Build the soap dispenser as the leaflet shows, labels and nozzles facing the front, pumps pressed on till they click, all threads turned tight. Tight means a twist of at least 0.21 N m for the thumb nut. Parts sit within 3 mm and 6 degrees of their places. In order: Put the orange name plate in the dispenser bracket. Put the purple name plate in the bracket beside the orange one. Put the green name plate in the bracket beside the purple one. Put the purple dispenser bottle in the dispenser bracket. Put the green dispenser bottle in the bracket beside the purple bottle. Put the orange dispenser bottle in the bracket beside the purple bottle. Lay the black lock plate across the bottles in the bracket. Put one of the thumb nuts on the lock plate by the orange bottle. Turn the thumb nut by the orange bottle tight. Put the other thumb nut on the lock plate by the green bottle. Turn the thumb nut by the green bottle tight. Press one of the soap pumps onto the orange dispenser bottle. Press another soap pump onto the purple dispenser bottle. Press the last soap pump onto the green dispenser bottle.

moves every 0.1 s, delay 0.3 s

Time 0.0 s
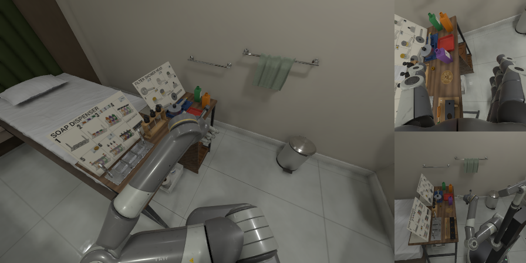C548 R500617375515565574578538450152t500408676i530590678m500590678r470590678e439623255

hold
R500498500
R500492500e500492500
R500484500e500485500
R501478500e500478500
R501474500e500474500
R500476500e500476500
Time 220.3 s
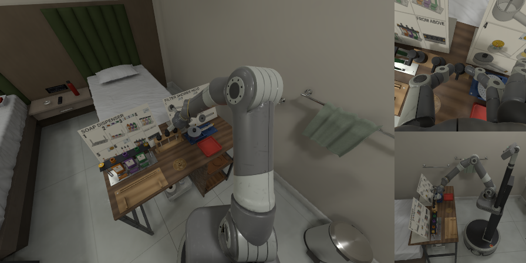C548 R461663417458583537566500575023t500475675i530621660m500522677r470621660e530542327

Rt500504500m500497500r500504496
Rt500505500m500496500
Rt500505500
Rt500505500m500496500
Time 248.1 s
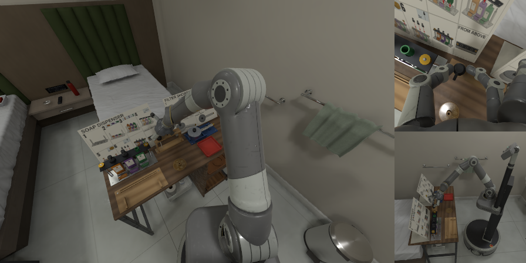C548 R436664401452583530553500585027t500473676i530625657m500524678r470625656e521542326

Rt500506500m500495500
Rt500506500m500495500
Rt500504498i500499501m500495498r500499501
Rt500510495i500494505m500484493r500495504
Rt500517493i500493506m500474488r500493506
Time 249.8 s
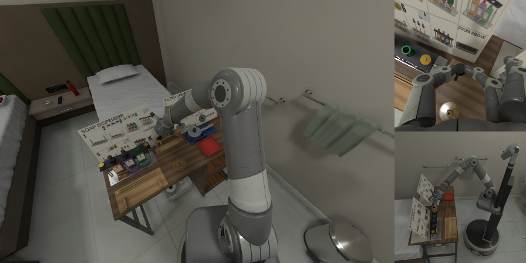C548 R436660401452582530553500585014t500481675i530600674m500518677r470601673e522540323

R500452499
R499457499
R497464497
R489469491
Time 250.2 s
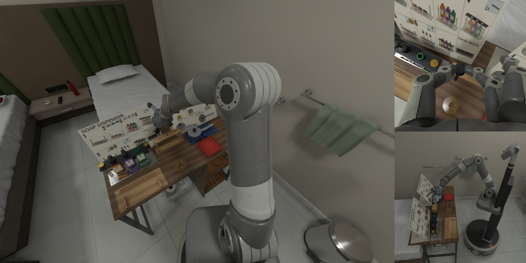C548 R436641401452582530553500585014t500481675i530595676m500518677r470595676e523533312

R480473483
R471479475
R465486470501499499500
R462493468
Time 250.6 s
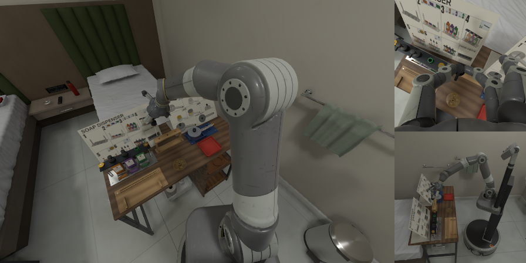C548 R434627399452582530553500585014t500481675i530594676m500518677r470594676e523530306

R462500468
R467508472
R474514477
R484518486
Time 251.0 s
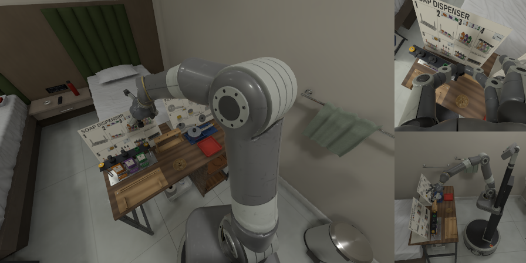C548 R420620386452583530552499585014t500481675i530594676m500518677r470594676e518528300

R493517494
R498510499
hold
hold
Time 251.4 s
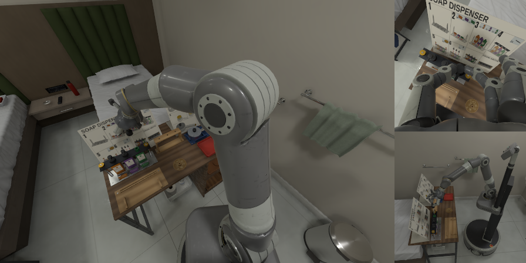C548 R408627376453583530552499585014t500481675i530594676m500518677r470594676e511530300

hold
hold
R500510500
R500521499
R500532500
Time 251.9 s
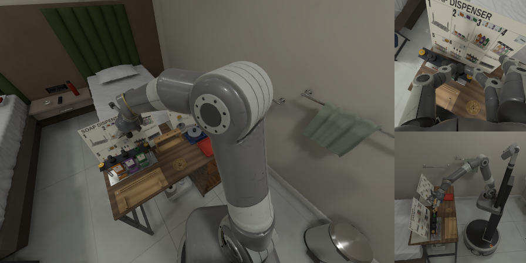C548 R407628376452583530552499585014t500481675i530594676m500518677r470594676e511530300

R499537500
R500540499
R500537500
R501530500
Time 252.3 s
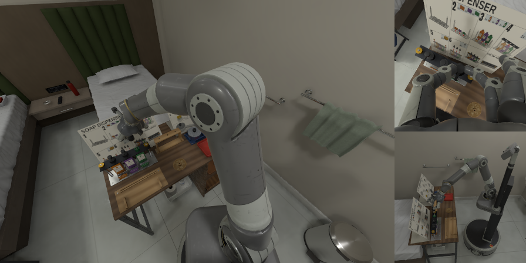C548 R407637376452583530552499585014t500481675i530594676m500518677r470594676e509531303

R501521500
R500510500
hold
hold
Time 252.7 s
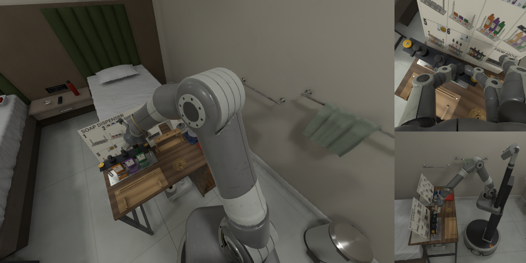C548 R407653376452583530552499586014t500481675i530594676m500518677r470594676e504536308

hold
hold
Rt500521491i500501500m500467483r500501500
R500501499t500525488m500461478
R501502499t500526488m500460478
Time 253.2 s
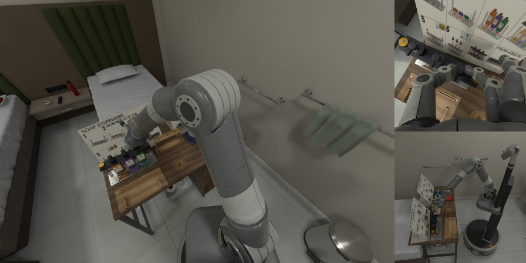C548 R407655376452583530552499585014t500480675i530594676m500518677r470594676e503537309

R501503500i500499500r500499500
R500504500m500460477
R500505500
R500506500
R500506500
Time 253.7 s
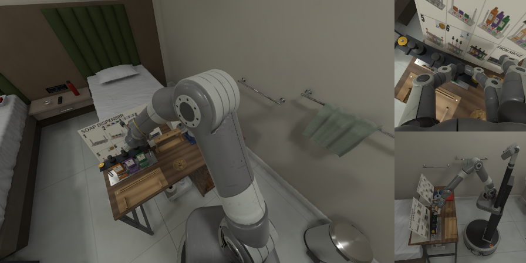C548 R407656376452583530552499585014t500481675i530594676m500518677r470595676e502537310

R500505500
hold
hold
hold
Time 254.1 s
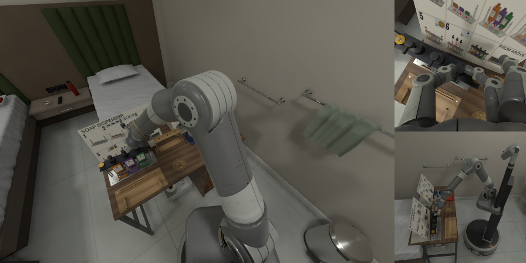C548 R407659376452583530552499585014t500481675i530594676m500518677r470594676e501538311

hold
R500504500
R500507500
R500508500
R501509500500500500500
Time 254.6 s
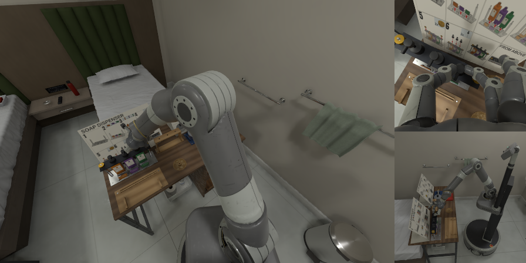C548 R407659376452583530552499585014t500481675i530594676m500518677r470594676e501538311

R501509500
hold
hold
R501510500
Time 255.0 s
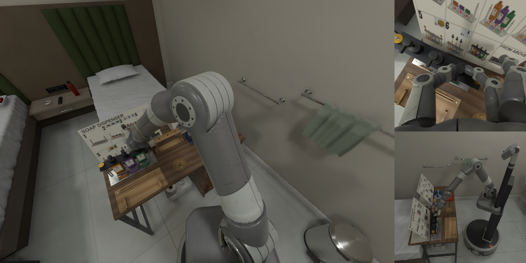C547 R407661376451582531552498586014t500481675i530594676m500518677r470594676e500539312

R501511500
hold
hold
R500501500
R501494500
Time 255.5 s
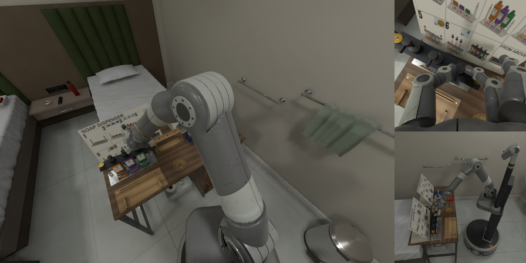C547 R407661376451582531552498586014t500481675i530594676m500518677r470594676e500539312

R500493500
hold
hold
R500498500
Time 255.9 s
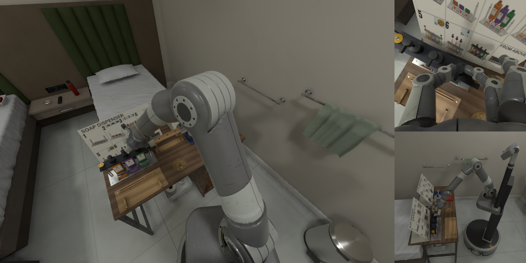C548 R408660376452583530552499585014t500480675i530594676m500518677r470594676e501538311

R500501500t500521491m500469485
Rt500507497m500489496
Rt500499500m500501500
Rt500498500m500502500
Rt500497500m500502500
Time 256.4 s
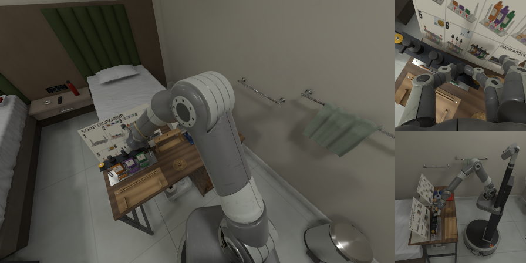C548 R407660376452582530552499586014t500480675i530594676m500518677r470594676e501539311

Rt500496500m500503500
Rt500494500i500514493m500505500r500514493
Ri500517491r500517491
Ri500521488r500521488
Ri500518488r500518488
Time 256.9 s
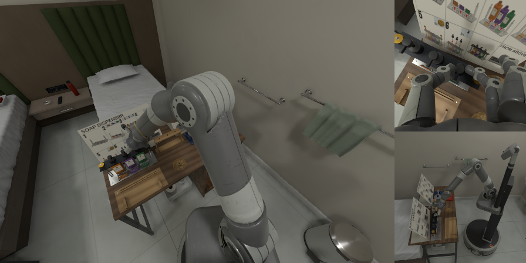C548 R407660376452582530552499585021t500477676i530594676m500521678r470594676e501538311

Ri500513490r500513490
Ri500507494r500507494
Ri500504496r500504496
Ri500504496r500504496
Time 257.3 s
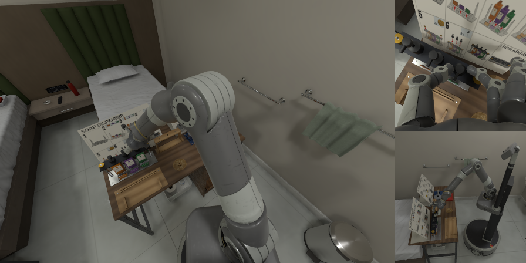C548 R407660376452582530552499585030t500472676i530617664m500526678r470617663e501538311

Ri500504496
R501498499i500505496r500504496
R503489498
R506479496i500503497
R511473493e519486488
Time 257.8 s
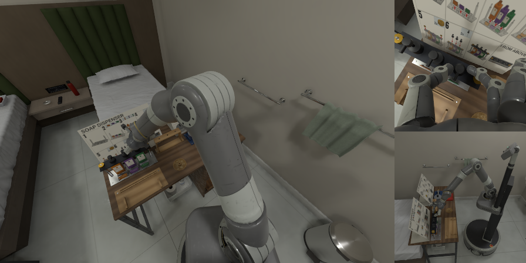C548 R407660376452582530552499585031t500472676i530621660m500526678r470621660e501538311

R516471489
R524475485
R528480482
R524485485
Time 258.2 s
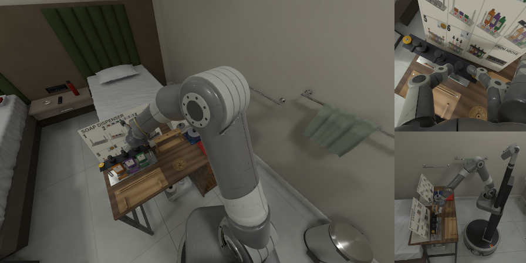C548 R411651373452582530552499585031t500472676i530625657m500526678r470621660e506535307

R516490490
R508495495
hold
hold
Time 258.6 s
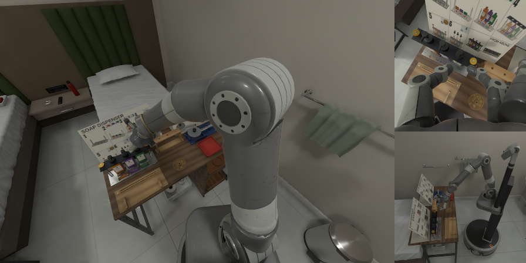C547 R421643367452582531552499585031t500472676i530625657m500526678r470621660e517528298

hold
hold
hold
hold
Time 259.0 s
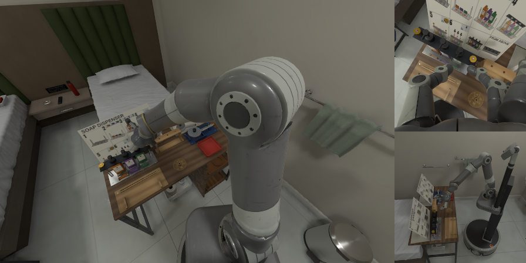C548 R423642366452582530552499585031t500472676i530625657m500526678r470621660e519527296

hold
hold
hold
hold
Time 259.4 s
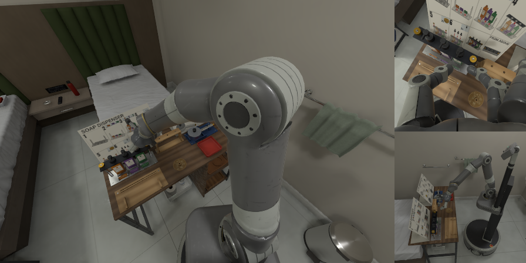C548 R423642366452582530552499585031t500472676i530625657m500526678r470621660e519527296

hold
hold
hold
hold
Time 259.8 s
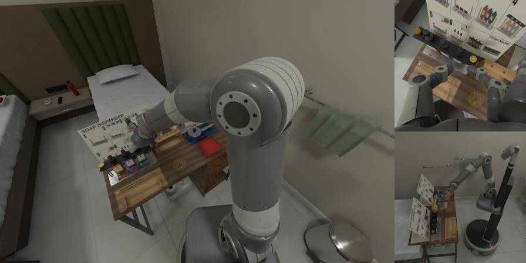C548 R423642366452582530552499585031t500472676i530625657m500526678r470621660e519527296

done
